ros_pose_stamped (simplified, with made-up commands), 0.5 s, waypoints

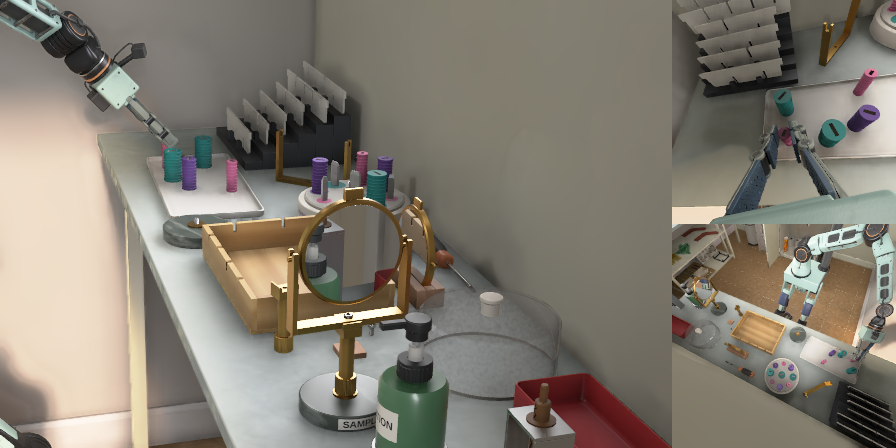R 444 559 69, 66 12 -74, 19 -98 0, 19. Base. Camera 190 -1550 678, 26 90 -35, 96 -26 3
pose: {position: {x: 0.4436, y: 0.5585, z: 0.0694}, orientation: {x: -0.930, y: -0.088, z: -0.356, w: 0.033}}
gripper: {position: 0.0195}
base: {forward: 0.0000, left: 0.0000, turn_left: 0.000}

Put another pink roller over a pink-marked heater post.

pose: {position: {x: 0.4843, y: 0.5139, z: 0.1125}, orientation: {x: -0.930, y: -0.089, z: -0.356, w: 0.033}}
gripper: {position: 0.0097}
